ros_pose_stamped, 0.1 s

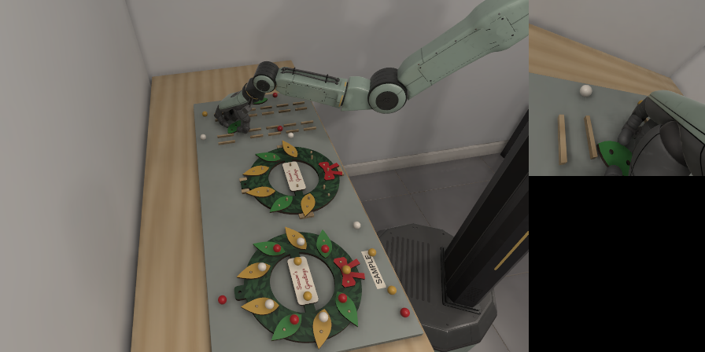R 822 23 873, 2 0 -100, 98 -21 2, 18, tips 22 30 129, 23 82 130, 8 53 79, -14 49 71. Base. Camera 410 901 1636, 23 -65 -72, -95 -30 -3
pose: {position: {x: 0.8220, y: 0.0227, z: 0.8732}, orientation: {x: 0.778, y: 0.628, z: 0.005, w: 0.007}}
gripper: {position: 0.0178}
thumb: {thumb_x: 0.0221, thumb_y: 0.0302, thumb_z: 0.1288}
index: {index_x: 0.0228, index_y: 0.0816, index_z: 0.1300}
middle: {middle_x: 0.0081, middle_y: 0.0527, middle_z: 0.0791}
ring: {ring_x: -0.0137, ring_y: 0.0495, ring_z: 0.0708}
base: {forward: 0.0000, left: 0.0000, turn_left: 0.000}

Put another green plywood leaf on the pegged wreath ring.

pose: {position: {x: 0.8208, y: 0.0232, z: 0.8891}, orientation: {x: 0.778, y: 0.628, z: 0.006, w: 0.008}}
gripper: {position: 0.0027}
thumb: {thumb_x: 0.0221, thumb_y: 0.0325, thumb_z: 0.1281}
index: {index_x: 0.0228, index_y: 0.0778, index_z: 0.1288}
middle: {middle_x: 0.0081, middle_y: 0.0534, middle_z: 0.0778}
ring: {ring_x: -0.0137, ring_y: 0.0497, ring_z: 0.0694}
